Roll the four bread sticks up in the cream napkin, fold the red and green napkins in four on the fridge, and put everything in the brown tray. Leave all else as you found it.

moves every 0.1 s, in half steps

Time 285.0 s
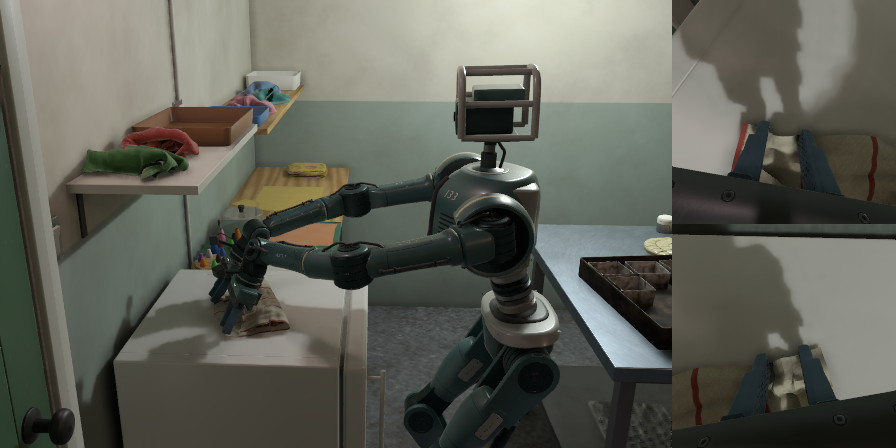C519 R415690662444581485472499596030e514632699 L431690616457589487472500596030e509630571

R499502497500500500492 L499502502500500500492
R499502497 L500502504
R501502498500500500496 L501502503500500500496
R502502497 L500502504
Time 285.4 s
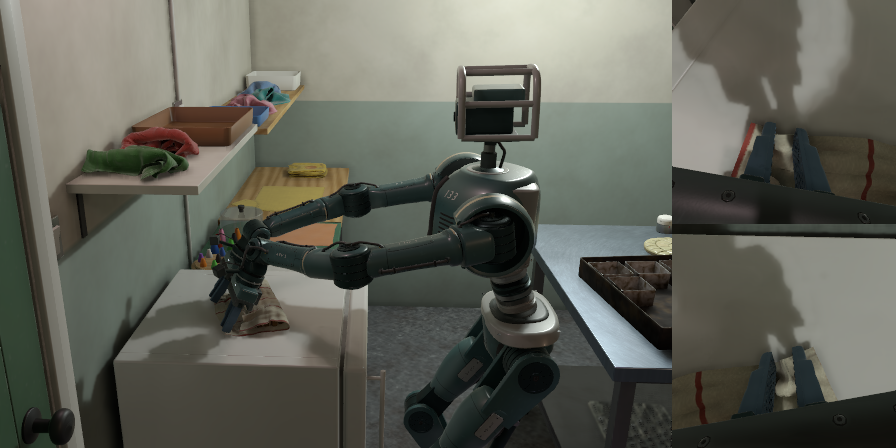C519 R416690662444581484472500596018e514632699 L431690617456589487472500596019e509630572

R501502498500500500496 L499502502500500500496
R502502497 L498502503
R501502498501500498497 L499502502500500500496
R500502496 L498502503
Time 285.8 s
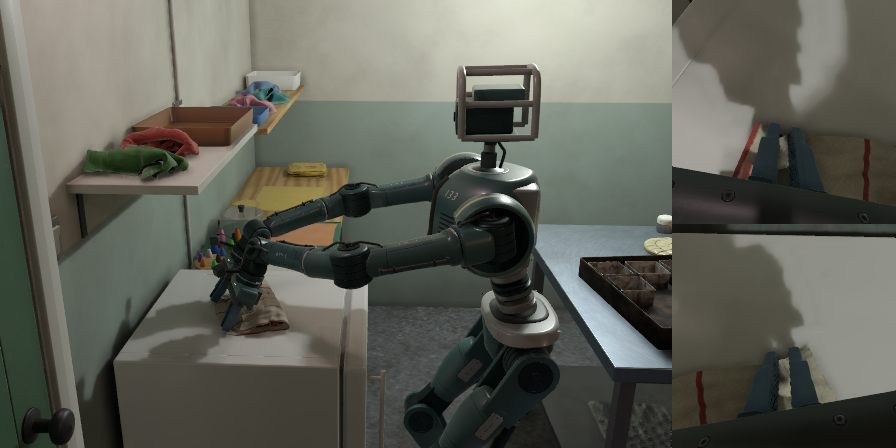C519 R416690661444582485472499596012e514632699 L431690618456589487472500596011e508630572

R500502496500500500497 L499502502500500500497
L500502504
R501502498500500500497 L500502504500500500497
hold
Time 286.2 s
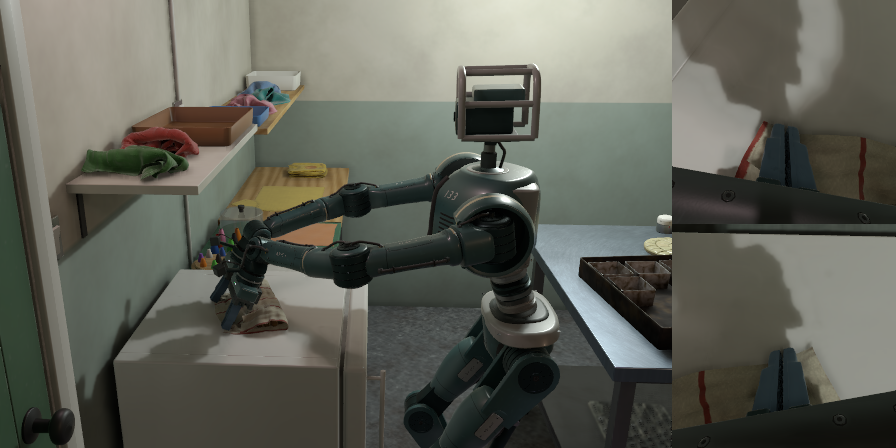C519 R416690660444581484472499596002e514632699 L431690619456589487472500596002e508630573

R501502498500500500497 L497504501
L498504503
R500502496 L498504503500500500497
hold
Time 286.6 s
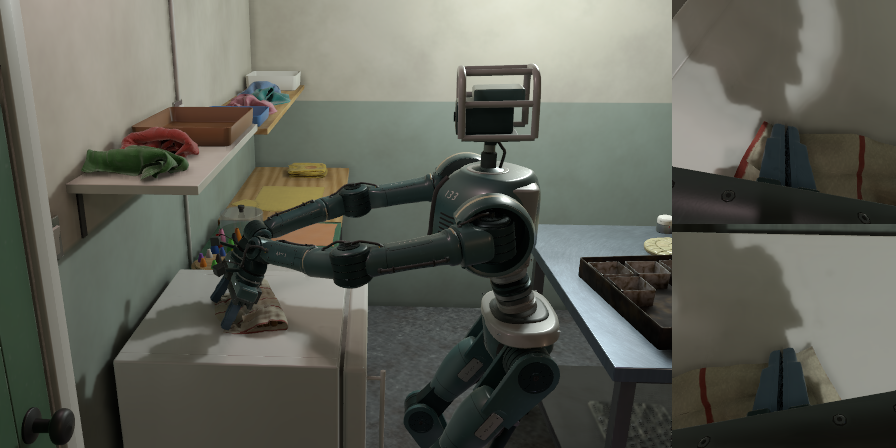C519 R416690660444581484472499596001e514632699 L431690619456589487472500596002e508631574

hold
hold
R500496500501500498500 L500496500
R502486501502500497500 L502486501
R503474502500500496500 L503474502
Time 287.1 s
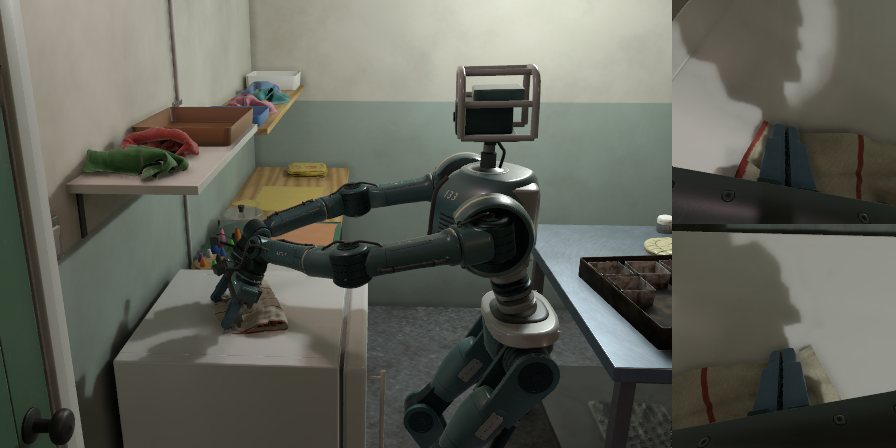C519 R417689660445582485472499596001e514631699 L431689619456589487472500596002e508630573

R508468502501500494500 L505468503
R510468503502500492500 L508468502
R512470503502500492500e498472508 L510470503499500497500
R516472505502500492500 L511470504
